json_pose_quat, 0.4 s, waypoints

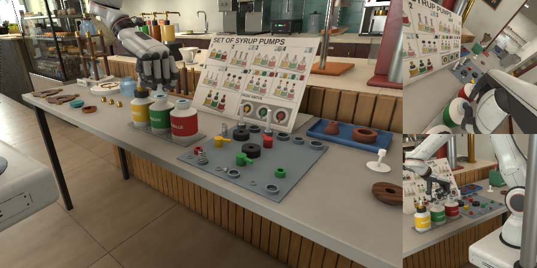R 577 0 128, 1 -4 -100, 10 -99 4, 8, tips 24 45 154, 25 88 157, 9 61 104, -14 57 93, -31 56 83. Base. Camera 19 -576 338, 73 55 -41, 59 -81 -4
{"arm": {"position": [0.577, 0.000, 0.128], "rotation": [0.019, 0.998, 0.052, 0.002], "gripper": 0.008, "thumb": [0.024, 0.045, 0.154], "index": [0.025, 0.088, 0.157], "middle": [0.009, 0.061, 0.104], "ring": [-0.014, 0.057, 0.093], "little": [-0.031, 0.056, 0.083]}, "base": [0.000, 0.000, 0.000]}

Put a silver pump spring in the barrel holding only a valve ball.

{"arm": {"position": [0.576, 0.000, 0.161], "rotation": [0.020, 0.998, 0.052, 0.002], "thumb": [0.024, 0.046, 0.154], "index": [0.025, 0.087, 0.157], "middle": [0.009, 0.062, 0.106], "ring": [-0.014, 0.057, 0.094], "little": [-0.030, 0.056, 0.084]}}
